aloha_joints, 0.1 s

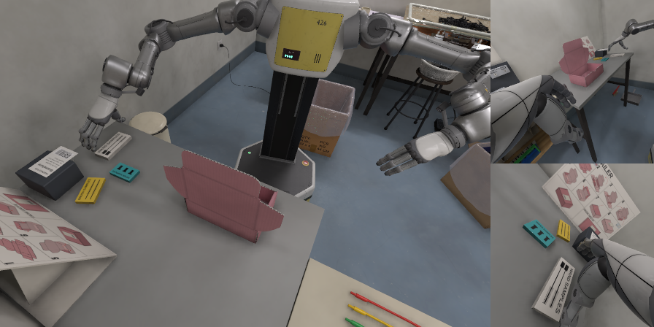R joints 2 73 -7 104 46 -59 30, 564 -630 859, 0 -16 -99, 99 -15 3, 104, tips 6 -34 118, 25 135 119, 7 136 119, -11 136 115. L joints 31 82 -28 116 118 -48 -13, 549 302 962, -13 -40 -91, -69 69 -21, 54, tips 13 -16 134, 25 -86 136, 6 -86 135, -11 -86 131. Torso joints 673. Base. Camera 1141 -51 1484, -67 -9 -74, -20 98 6
[0.534, 1.438, -0.481, 2.025, 2.051, -0.837, -0.221, 0.52, 0.013, -0.016, 0.134, 0.025, -0.086, 0.136, 0.006, -0.086, 0.135, -0.011, -0.086, 0.131, 0.035, 1.276, -0.127, 1.819, 0.803, -1.022, 0.524, 1.00, 0.006, -0.034, 0.118, 0.025, 0.135, 0.119, 0.007, 0.136, 0.119, -0.011, 0.136, 0.115, 0.673, 0.000, 0.000, 0.000]

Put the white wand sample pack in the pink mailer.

[0.533, 1.439, -0.481, 2.025, 2.051, -0.837, -0.221, 0.52, 0.013, -0.016, 0.134, 0.025, -0.086, 0.136, 0.006, -0.086, 0.135, -0.011, -0.087, 0.131, 0.033, 1.229, -0.158, 1.787, 0.750, -0.988, 0.520, 1.00, 0.006, -0.031, 0.123, 0.025, 0.133, 0.121, 0.007, 0.134, 0.121, -0.011, 0.132, 0.119, 0.673, 0.000, 0.000, 0.000]
